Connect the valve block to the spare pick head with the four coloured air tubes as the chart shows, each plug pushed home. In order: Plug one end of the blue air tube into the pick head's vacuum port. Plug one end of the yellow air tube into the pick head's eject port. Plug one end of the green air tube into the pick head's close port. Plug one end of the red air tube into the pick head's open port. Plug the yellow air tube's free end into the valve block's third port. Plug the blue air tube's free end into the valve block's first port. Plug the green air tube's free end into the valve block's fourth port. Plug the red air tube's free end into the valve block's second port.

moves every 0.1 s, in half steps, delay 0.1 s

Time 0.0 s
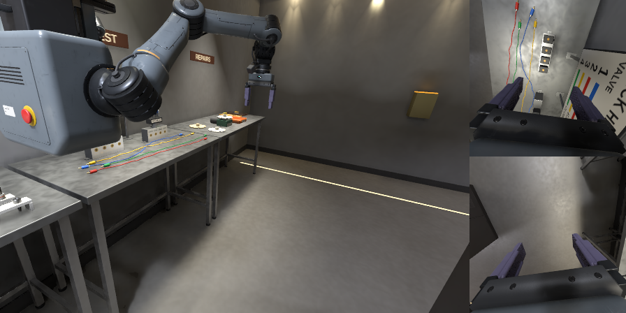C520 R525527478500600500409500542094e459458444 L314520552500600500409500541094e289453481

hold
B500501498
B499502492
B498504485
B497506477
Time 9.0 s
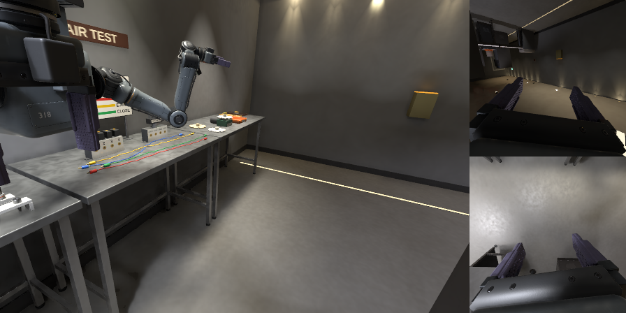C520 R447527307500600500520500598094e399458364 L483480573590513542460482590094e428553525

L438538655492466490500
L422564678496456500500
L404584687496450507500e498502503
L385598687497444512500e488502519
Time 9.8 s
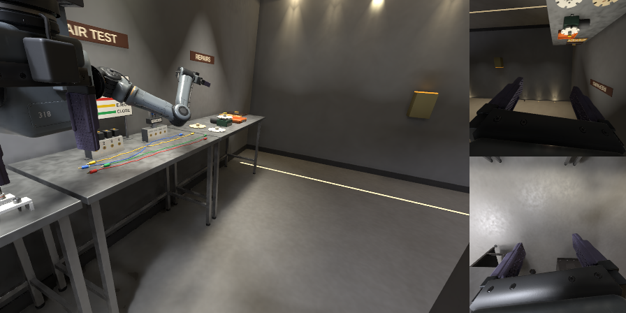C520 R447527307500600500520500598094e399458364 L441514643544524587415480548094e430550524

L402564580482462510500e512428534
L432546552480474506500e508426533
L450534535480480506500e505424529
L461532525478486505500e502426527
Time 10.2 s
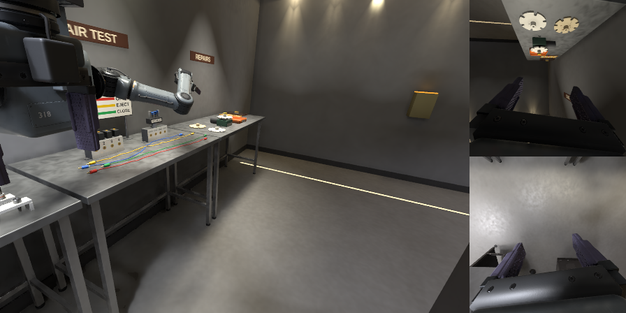C520 R447527307500600500521500598094e399458364 L421528660518540590406480528094e433531532

L471534517477490502500e495426527
L476534511477492502500e495432523
L482536505476496504500e489442526
L488536500476500504500e485444524
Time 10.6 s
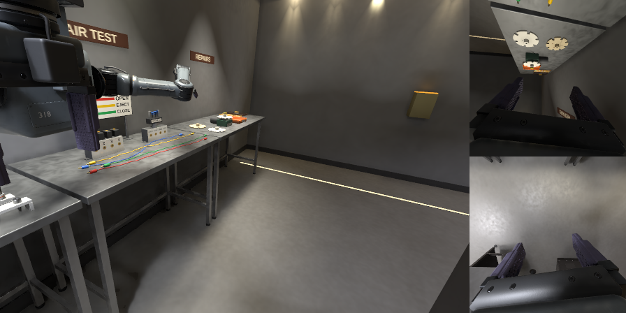C520 R447527307500600500521500598094e399458364 L416536663513556582405482527094e431516538

L490536496476502504500e483446527
L497534493477504502500e481450523
L499532490477506502500e479456522
L503530488477508502500e477458521
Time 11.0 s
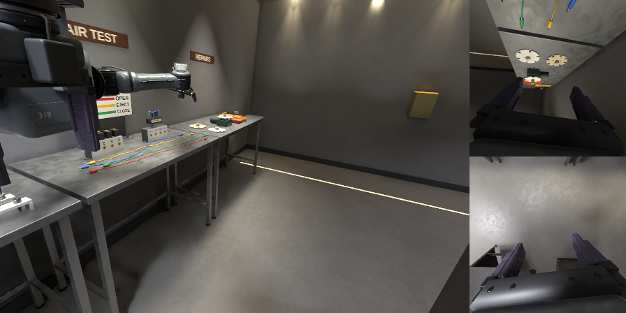C520 R447527307500600500521500598094e399459364 L415543662513568572406485532094e429507542

L507528485480510502500e478462519
L508526484481510500500e478464517
L508522484483510501500e478472519
L510520485483512501500e477476518
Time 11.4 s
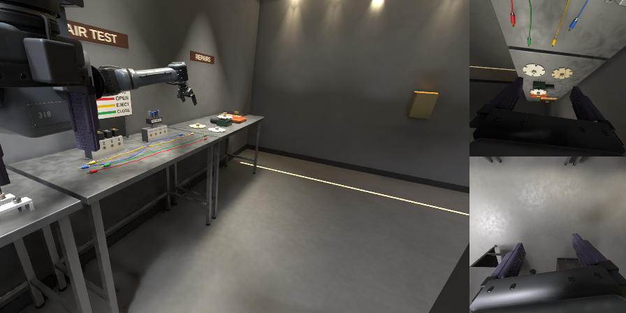C520 R447527307500600500520500598094e399458364 L417550658518580558410489542094e423497547

L510518485486512500500e478476517
L511514483486512500500e479480515
L509512482487512499500e480482513
L509510486489510498500e481482512
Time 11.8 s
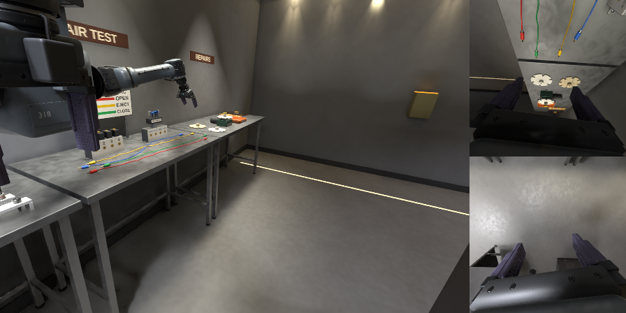C520 R447527307500600500521500598094e399458364 L419553655522585547414494551094e418493550

L509510486491510499500e484486511
L507508488493510500500e486490510
L506506490493508500500e487492509
L506504490493508500500e489494507
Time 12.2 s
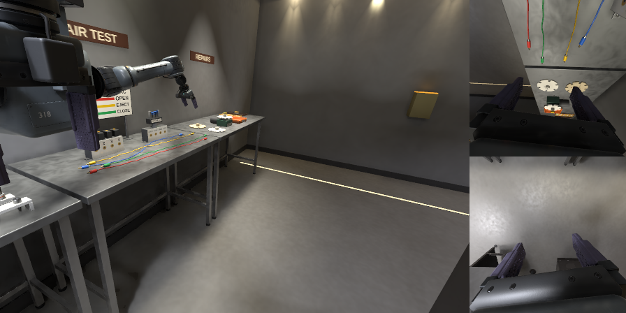C520 R447527307500600500520500598094e399458364 L421555652526588540418498557094e415490552

L505504492496506500500e491494506
L503502495497504501500e493494503
L502502497498502499500
L501502498498502499500
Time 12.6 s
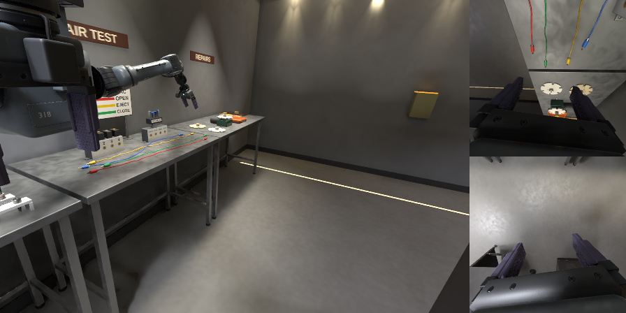C520 R447527307500600500521500598094e399458364 L422556651527589537420499560094e414489553

hold
hold
hold
R500508500e500506500 L500508500e500506500
R500522500e500522500 L500522500e500520500
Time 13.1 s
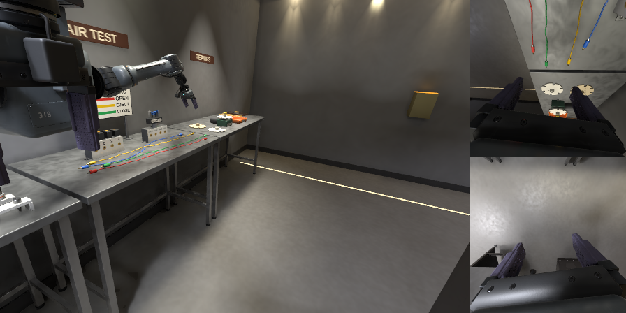C520 R447527307500600500521500598094e399459364 L422556650528589536421500561094e413490553

R500538500e502536501 L500538500e500536500
R500548500e502544504 L500548500e503544499
R500548500e502544504 L500548500e503544499
R500542500e502542501 L500542500e500542500
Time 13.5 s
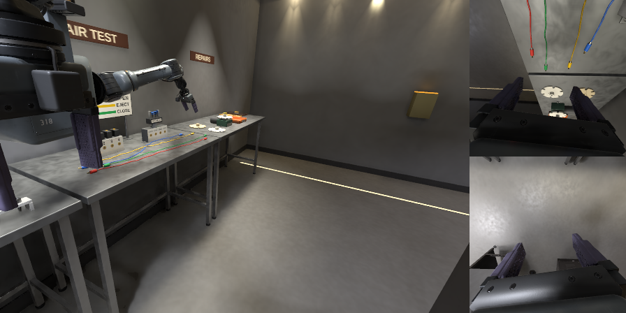C520 R447536307500600500521500598094e400468365 L422565650528589536421500561094e413499553

R500540500e500540500 L500538500e500540500
R500540500e500540500 L500540500e500540500
R499534502e497536498 L500534500e500538500
R500520500e493526496 L500520500e498528499
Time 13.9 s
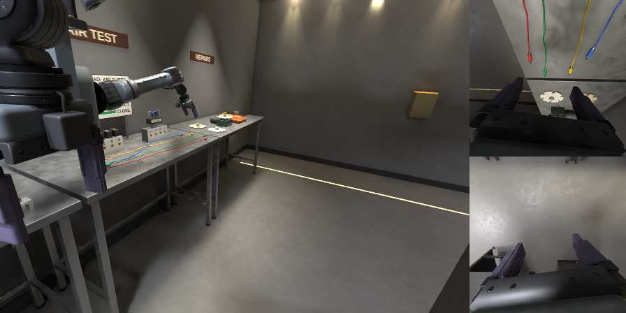C520 R447545307500600500521500598094e400477364 L422574650528589536421500561094e413508553

hold
hold
R500500500
hold
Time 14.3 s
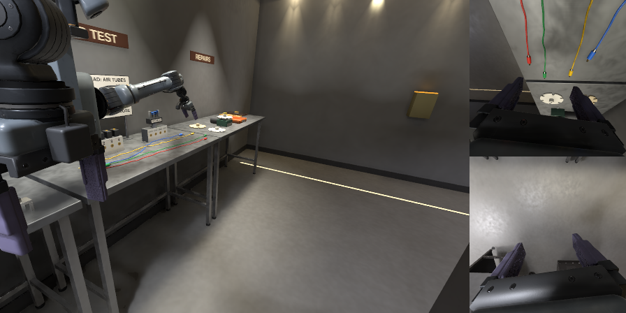C520 R447547307500600500520500598094e399478364 L422576650528589536421500561094e413509553

hold
L492506505500500500460
L484512511500500500460
L469522523500500500460
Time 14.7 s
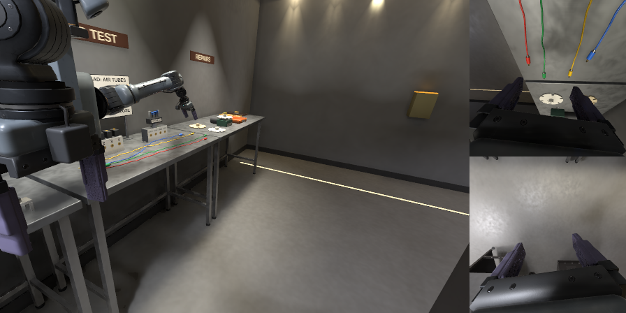C520 R447547307500600500520500598094e399478364 L420577652527589536421500561094e412510555

L458532533
L447542540
L440548543500500500460
L440552543500500500464
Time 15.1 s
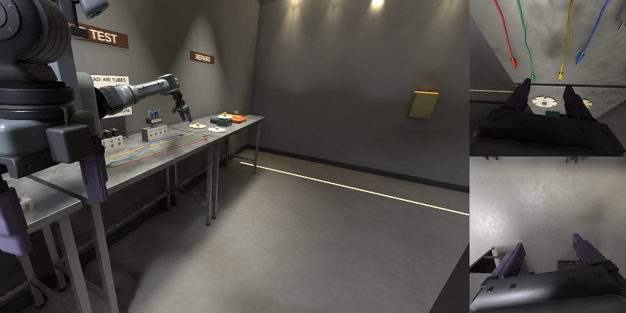C520 R447547307500600500520500598094e399478364 L409586660527589536421500561051e402516564

L443556542
L447560540
L453560534
L465556525
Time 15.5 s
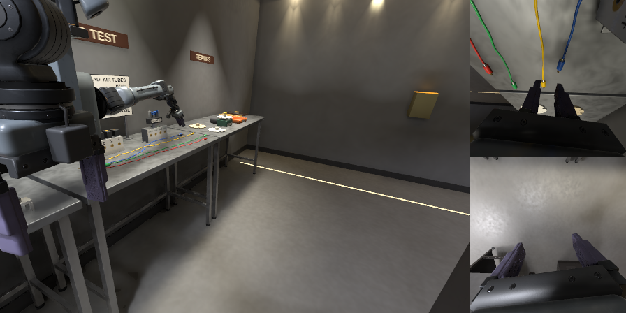C520 R447547307500600500520500598094e399478364 L398597668527589536421500561030e390523570

L479548515
L490534508
L497520505
L499508502
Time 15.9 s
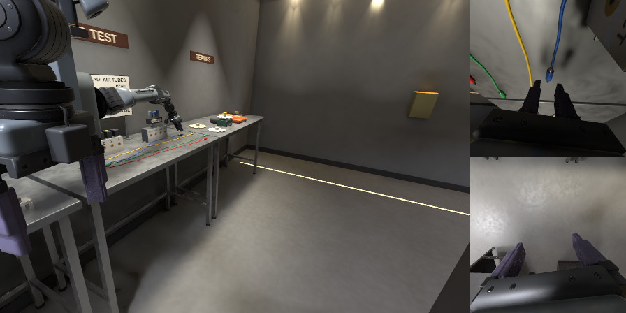C520 R447547306500600500521500598094e399478364 L394607671528589536421500561030e381530574

hold
hold
L502512501
L502524501
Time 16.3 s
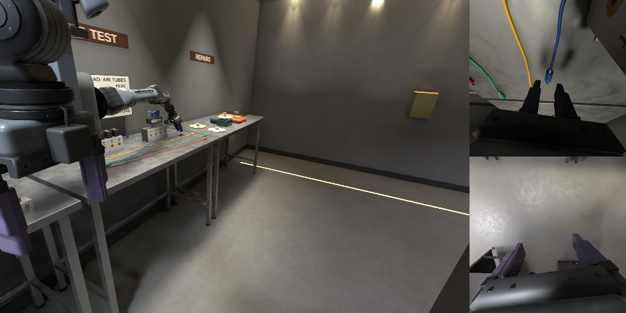C520 R447547307500600500521500598094e399478364 L394608671527589536421500561030e380531574

L500532500500498500500
L500534500
L500528500
L500516500
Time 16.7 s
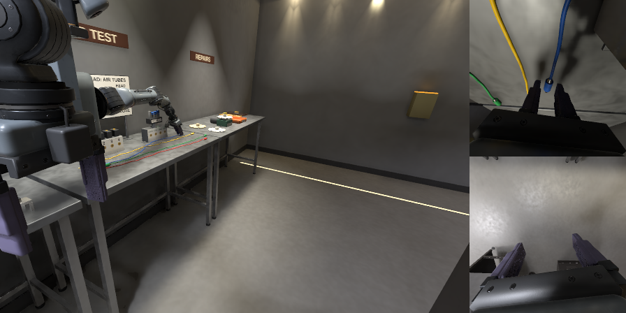C520 R447547307500600500520500598094e399478364 L394615671527589536420500560030e379533575

L500506500
hold
hold
L500500500500500500470
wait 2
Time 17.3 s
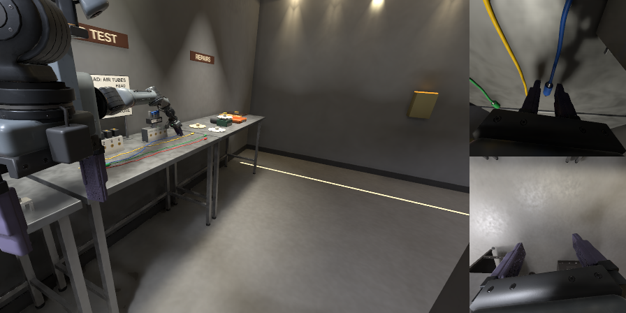C520 R447547307500600500520500598094e399478364 L394616671527589536420500560030e379534575

hold
hold
hold
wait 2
L500494500
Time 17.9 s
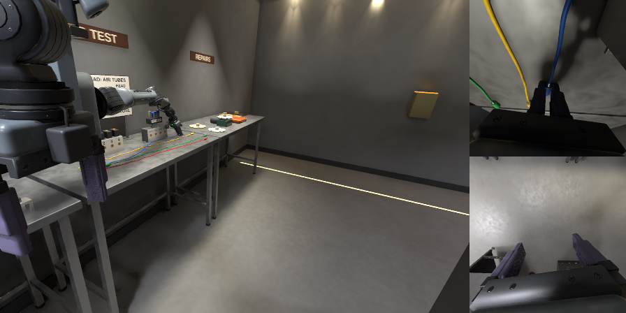C520 R447547307500600500521500598094e399478364 L394616671527589536420500560014e379534575

L500488500500496500500
L500476500500486500500
L499466497500476500500
L501458494500470500500
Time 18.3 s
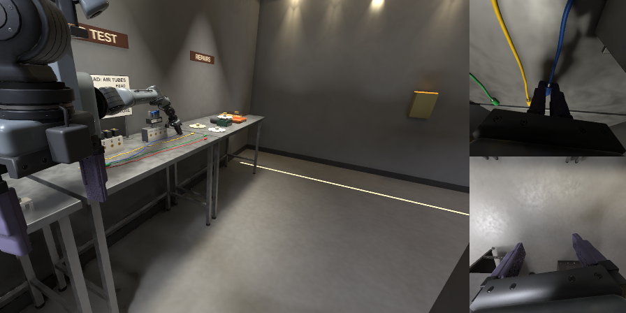C520 R447547307500600500521500598094e399478364 L394612671525589538416500554014e385529573

L499454490500466500500e554450477
L497454486500462500500
L497454482500462500500
L496458476499464502500
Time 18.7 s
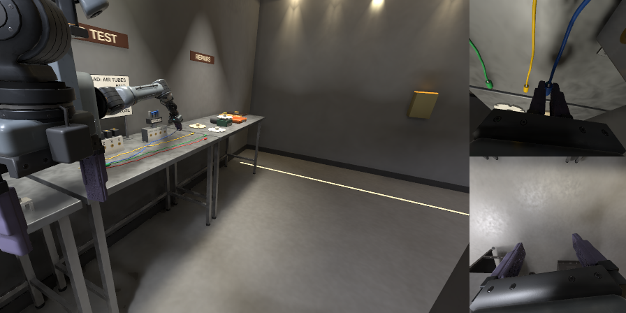C520 R447547307500600500521500598094e399478364 L394602669514589544404501529014e397518567

L495462471499464502500
L493466465499464502500
L493472462499464502500
L492478460500462500500
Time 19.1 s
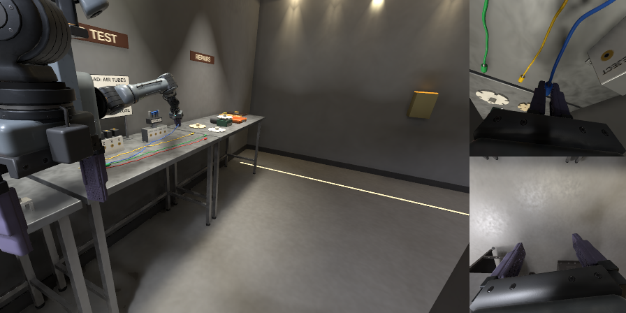C520 R447547307500600500521500598094e399478364 L392594662501589545400500502014e408511558

L490484456500462500500
L489492453500464500500
L489498453499464502500e527482468
L487504454499464502500e524484470
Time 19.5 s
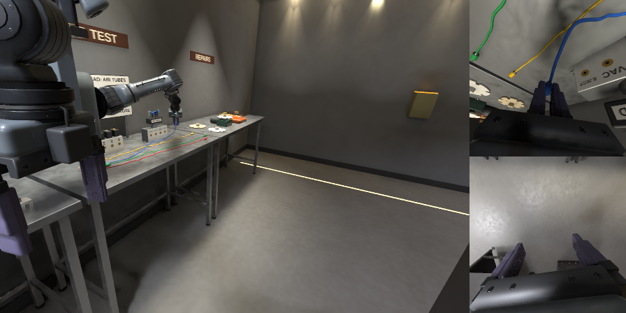C520 R447547307500600500521500598094e399478364 L390591652488589544404500473014e416506550

L487508454500464500500e521488473
L484514457500464500500
L483520459498462499500
L481524462499462502500
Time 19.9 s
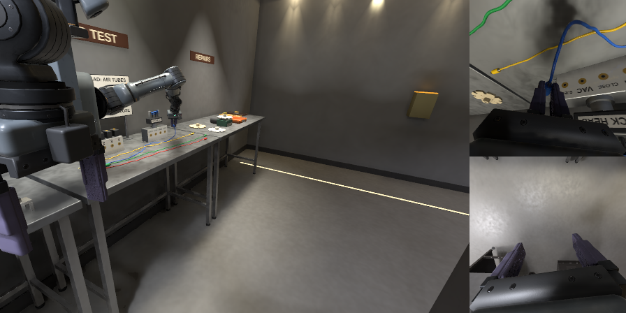C520 R447547307500600500521500598094e399478364 L387593642476589539415501447014e420505545

L482528465499464502500
L479530470500464500500
L474532477500464500500
L475532484500464500500
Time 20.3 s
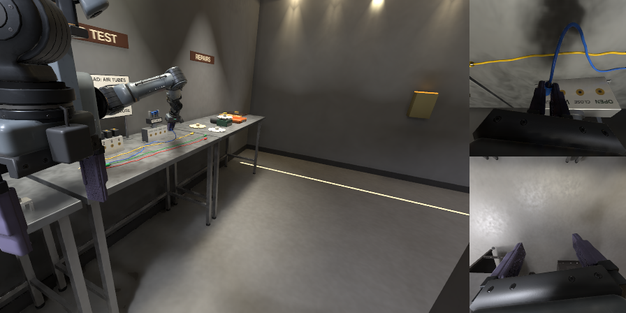C520 R447547306500600500521500598094e399478364 L383599635467589531431500428014e421506544

L474528493500464500500
L475522498500468500500
L477512502500474500500
L486506503500486500500
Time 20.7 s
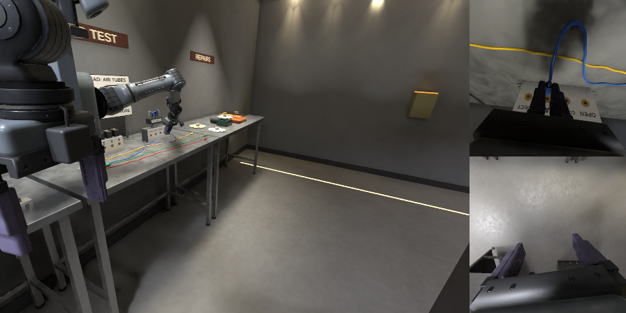C520 R447547307500600500520500598094e399478364 L377605633460589521453500412014e418508549

L492502502
L497500501500500500500
L499500502
hold
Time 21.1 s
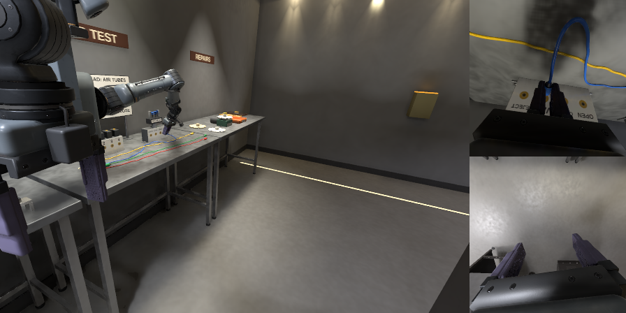C520 R447547307500600500521500598094e399478364 L375606633458589519459500409014e416509551

hold
hold
hold
L493500503e491496506
L488500504
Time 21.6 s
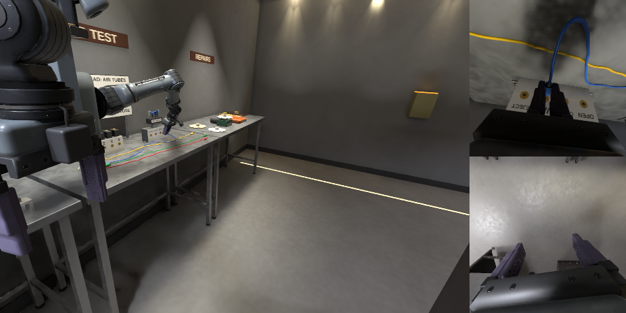C520 R447547307500600500521500598094e399478364 L374606634459589519459500409014e415508551

L486500503
L488500504
L492500505
L492498505498498499500
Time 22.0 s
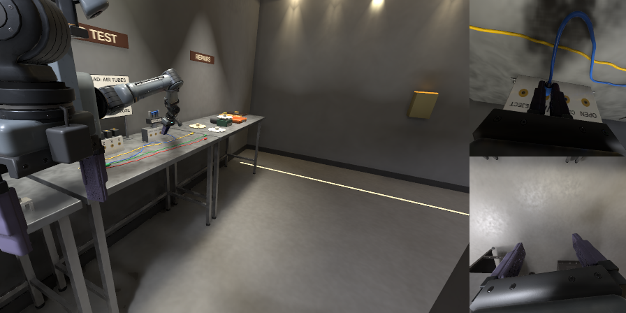C520 R447547307500600500520500598094e399478364 L372606635459589519459500409014e414508553

L491498504
L489500503500500500500
L492500502502500501500
hold
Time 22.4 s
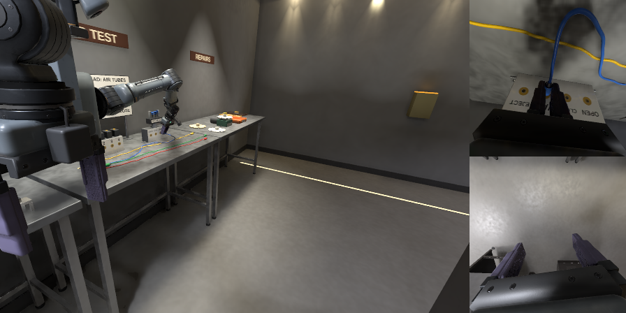C520 R447547306500600500521500598094e399478364 L371605636459589518459500409014e413508553

hold
L488500504
L480498506501498503500
L477498507
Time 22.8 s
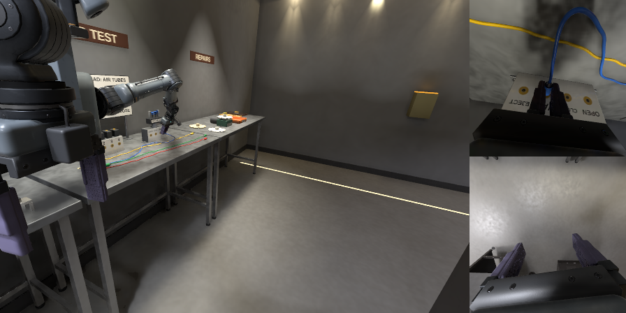C520 R447547306500600500521500598094e399478364 L370605636459589518460500409014e412509554

L474498507
L474498507502498504500
L475498506
hold
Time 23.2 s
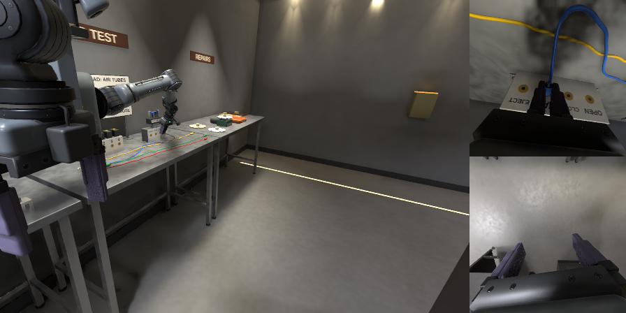C520 R447546306500600500521500598094e399478364 L368605637460590518460500409014e411509555

L481498504
L489500503
L498500499501500503500
L501500498
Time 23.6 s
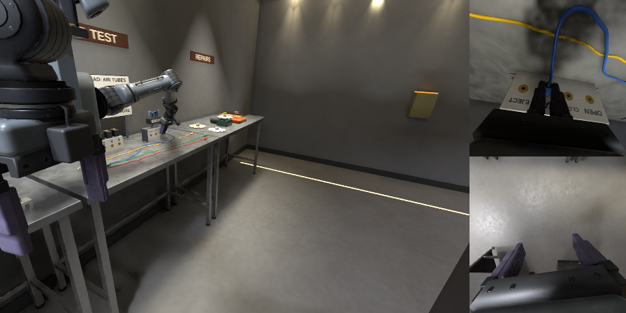C520 R447547306500600500520500598094e399478364 L368606637459589518460500408014e412509555

L504502498500500500500
hold
hold
L503502499498500499516
hold
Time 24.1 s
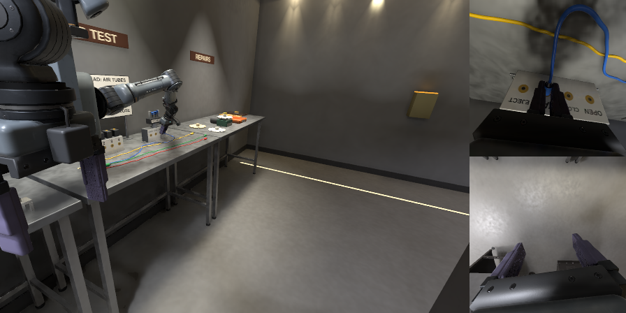C520 R447547307500600500520500598094e399478364 L368606637459589518460500409014e412509554

hold
L504502498
hold
hold
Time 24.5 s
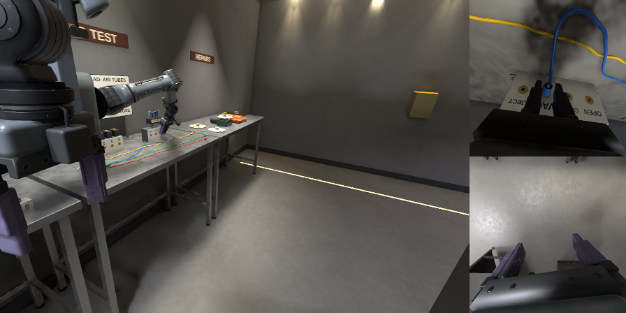C520 R447547307500600500521500598094e399478364 L369606636459589518459500409030e412509554

L502494501
L503488499
L509480501500506500500
L517472506501512503500
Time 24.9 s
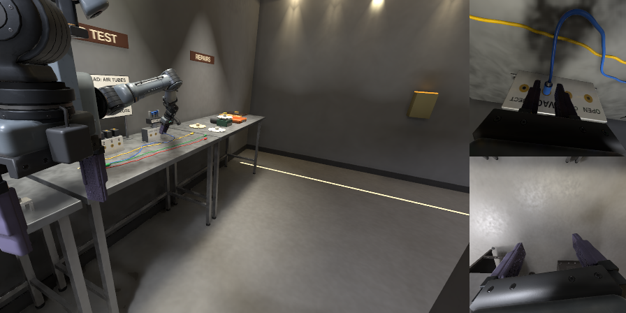C520 R447547307500600500520500598094e399478364 L370604636459590518459500409030e412508554

L525466513502520504500
L533464523504528505500
L537468531503532507500
L540474537505534508500e515504488
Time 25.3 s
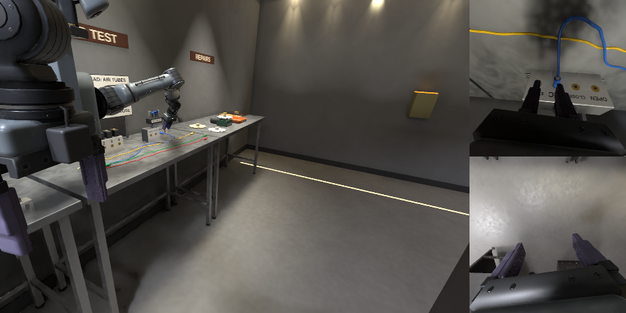C520 R447547307500600500521500598094e399478364 L376597640461588527443500418030e416507550

L541480540506536506500
L542484543505536503500
L541488544505534503500
L538492545507534504500
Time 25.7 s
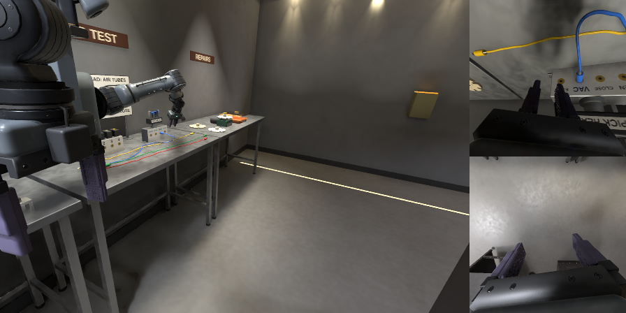C520 R447547307500600500521500598094e399478364 L385592649466585540423500436030e419508548

L541496544507534504500
L540498546507534504500
L537500547507534504500
L537504547508534503500
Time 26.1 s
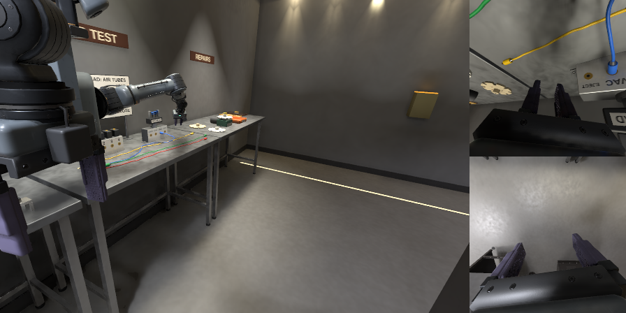C520 R447547307500600500520500598094e399478364 L395592661477581554408499461030e419514550

L537506547507534500500e486518519
L537508547507534500500e481518523
L537510547508536503500e479518522
L537512547508536503500e475522525
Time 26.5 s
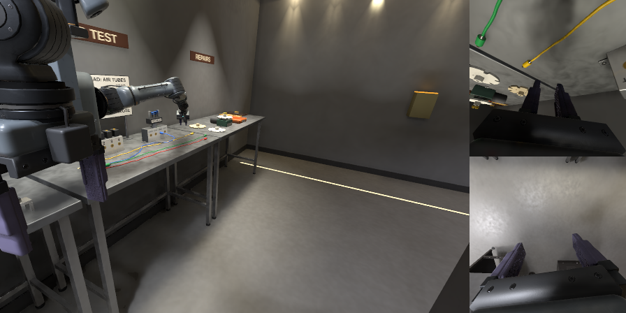C520 R447547307500600500521500598094e399478364 L403593670490578561401500484030e416518554

L535516546507534500500
L533520545508534498500
L532528544508534498500
L528534539507534497500
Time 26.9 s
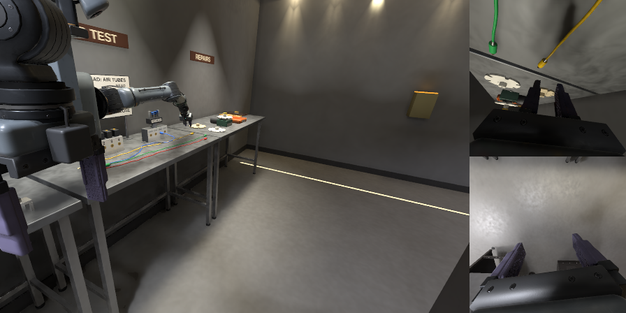C520 R447547307500600500520500598094e399478364 L412598681509574566401500514030e407526562

L521534530507536497500
L514534518508536498500
L508528510507530497500
L504518505504522498500
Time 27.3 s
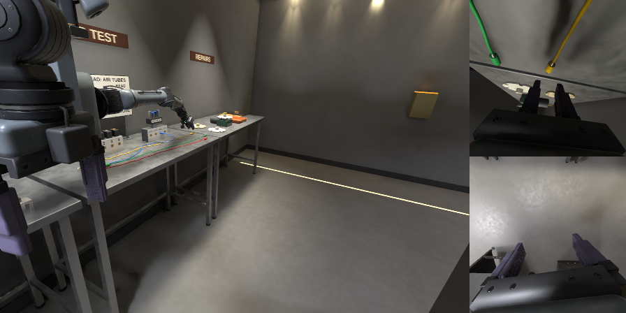C520 R447547307500600500520500598094e399478364 L415605686525571566407500536030e399532567

L501508503504514498500
L500504500501506498500
hold
hold
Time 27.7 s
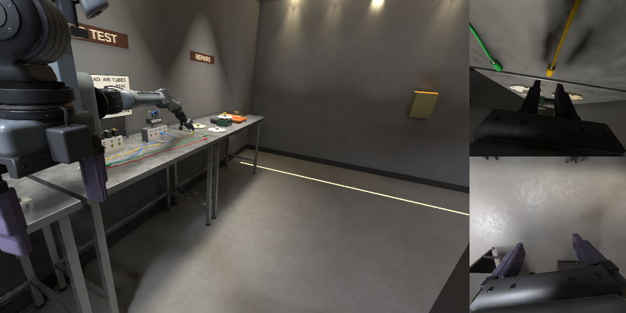C520 R447547307500600500521500598094e399478364 L415606686532570564410500544030e394535570

hold
L500512500
L500524500
L497532501500502500500
L500534500
